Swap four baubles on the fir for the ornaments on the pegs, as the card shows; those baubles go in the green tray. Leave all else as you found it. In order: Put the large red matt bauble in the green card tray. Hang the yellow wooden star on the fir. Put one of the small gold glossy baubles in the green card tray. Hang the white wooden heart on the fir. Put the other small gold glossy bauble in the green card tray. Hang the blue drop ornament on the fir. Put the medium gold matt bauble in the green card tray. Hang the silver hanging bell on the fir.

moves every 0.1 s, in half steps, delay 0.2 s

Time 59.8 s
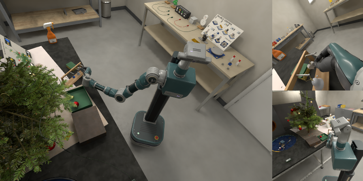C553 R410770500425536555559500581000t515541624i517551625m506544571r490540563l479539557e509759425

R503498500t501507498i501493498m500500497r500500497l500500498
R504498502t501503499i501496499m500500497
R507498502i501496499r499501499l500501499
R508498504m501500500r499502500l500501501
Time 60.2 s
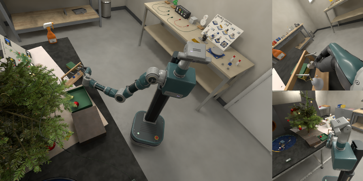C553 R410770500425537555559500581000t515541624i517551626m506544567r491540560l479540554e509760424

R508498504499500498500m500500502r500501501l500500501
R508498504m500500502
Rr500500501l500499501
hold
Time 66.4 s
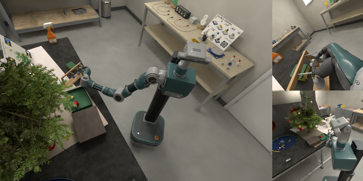C553 R410769499430537561565500576020t515522624i515571625m506544574r490540565l479539559e505756424

R497498505l500500499
hold
hold
hold
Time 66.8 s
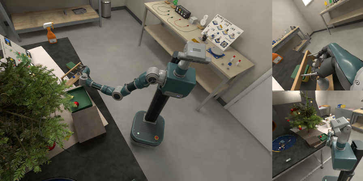C553 R408769501430537561566500575023t515520624i515573625m506544575r490540566l479539560e503755426

Rt500505500i500496500
hold
Ri500496500
Rt500504500i500496500
Ri500496500
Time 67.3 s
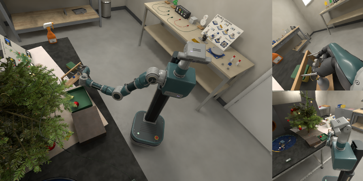C553 R408769501430537561566500575018t515524624i515570625m506544575r490540566l479539559e503755426

Rt500504500i500495500
Rt500502499i500497499m500500499r500500499
Rt500504499i501496499m500500497r500500497l500501498
Rt500506499i501494499l501500497
Rm500500497r500500497l501500497
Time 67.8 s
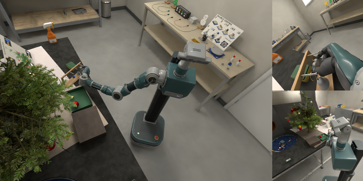C553 R408769501430537561566500575015t515526625i515568626m506544575r490540566l479539559e503755426

Rm500500497r500500497l500500498
Rt500506499m500500497l500501498
Rm500500497r500501498
Rm500500497r500501498l500501498
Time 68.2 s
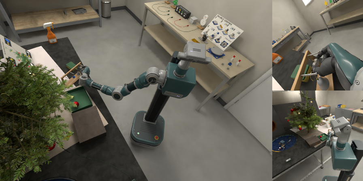C553 R408769501430537561566500575014t515527624i515567626m506544570r490540562l479539556e503755426

Ri500494498
Rr499501498
Ri501493498m500500499
Rt500507499
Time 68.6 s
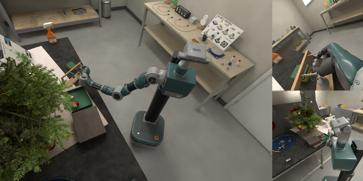C553 R408769501430537561566500575014t515527624i515567626m507544567r490541560l478541554e503755426

hold
R506494498r500501499
R512486496t500507498m500500499l500500499
R521484491t501507498
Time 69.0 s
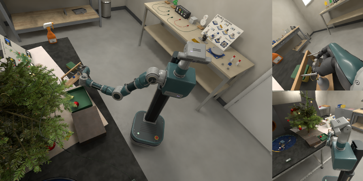C553 R408769501430537561566500575014t515527625i515567625m507544566r490541559l478541553e503755426

R530488486
R536494482
R540498479
R540492479
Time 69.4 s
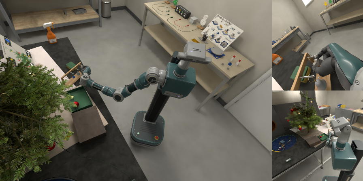C553 R411767500430538561566500575013t515527624i515567625m507544565r490542558l478541552e506757424

R541478481
R538456480
R536434482501498502500
R537416479501492502500
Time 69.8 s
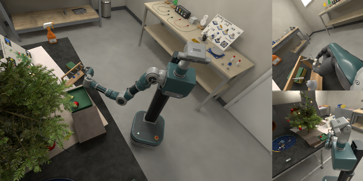C553 R419765495430538561566500575013t515527624i515567625m507544565r490542558l478541552e513762418

R543410474501484504500
R547406466502476506500
R550406460502468506500
R548408454502464506500
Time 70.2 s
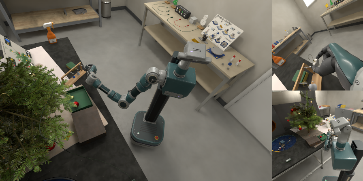C553 R425752491428537558563500578013t515527624i515567625m507544565r490542558l478541552e517764412

R542412447502464506500
R530420435501462504500
R517426425501462502500e509504498
R507436415500462500500e501502502
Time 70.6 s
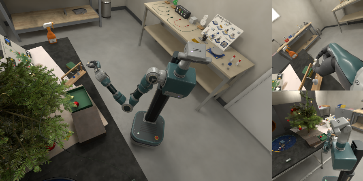C553 R435731480414533538541502591013t515527624i515567625m507544565r490542558l478541552e525766406

R501444410500462500500e495496497
R497450406499462498500e491494492
R497454403500462500500e490492490
R498458400500462500500e493492491
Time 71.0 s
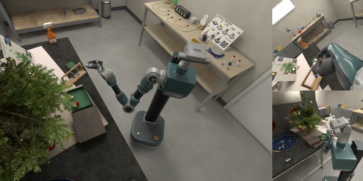C553 R437718462406533513515502599013t515527624i515567625m507544565r490542558l478541552e526767405

R502464399498462501500e494494489
R506468398500462503500e499496488
R509472399498460504500e504498486
R511474397499460506500e507498487
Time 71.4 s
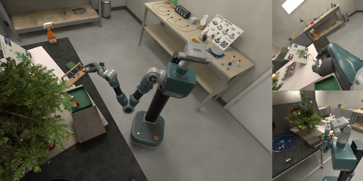C553 R436710443406533492492502600013t515527624i515567625m507544565r490542558l478541552e524765402

R512476396499462506500e509500488
R512478396498462507500e507500489
R512478399498462507500e504498489
R507480405499464506500e501496489
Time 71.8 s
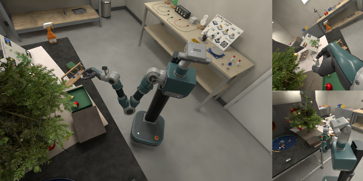C553 R438705421411530466465501594013t515527624i515567625m507544565r490542558l478541552e526765399

R496484417498472504500e496494488
R484490438500480503500
R476496463
R479498483498496501500
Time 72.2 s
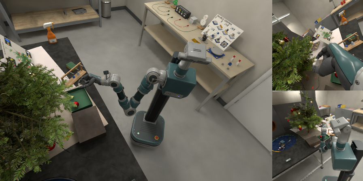C553 R439700397422526444441500581013t515527624i515567625m507544565r490542558l478541552e526764397

hold
hold
hold
hold
